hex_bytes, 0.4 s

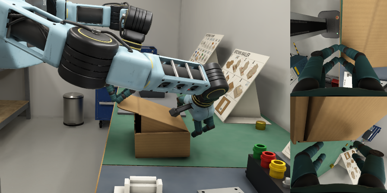R 151 261 882, -3 64 77, -45 -69 56, 71, tips 18 -44 131, 19 43 131, -19 44 131, -19 -43 131. L -72 201 868, -23 97 -1, 97 24 4, 0, tips 19 6 131, 19 -6 132, -19 -6 131, -19 7 130. Base. Camera 357, 1 22 98, 100 -4 0

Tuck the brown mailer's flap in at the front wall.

82D80880D8047FA7F26CA80080C8008007E28008007DF80080080F8007FB7778C875A8017F6FFF8008008008008047EC8008127EF8007E97F5800800800
